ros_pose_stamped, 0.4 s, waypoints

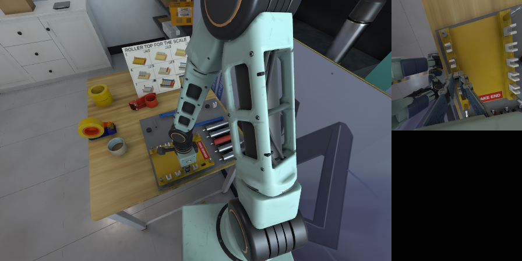R 288 159 63, -1 1 -100, 94 33 -1, 13. Camera -6 131 734, 59 -3 -80, -6 -100 0
pose: {position: {x: 0.2878, y: 0.1587, z: 0.0633}, orientation: {x: -0.577, y: -0.817, z: -0.001, w: 0.007}}
gripper: {position: 0.0130}

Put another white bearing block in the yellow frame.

pose: {position: {x: 0.2876, y: 0.1588, z: 0.0547}, orientation: {x: -0.573, y: -0.820, z: -0.002, w: 0.003}}
gripper: {position: 0.0070}
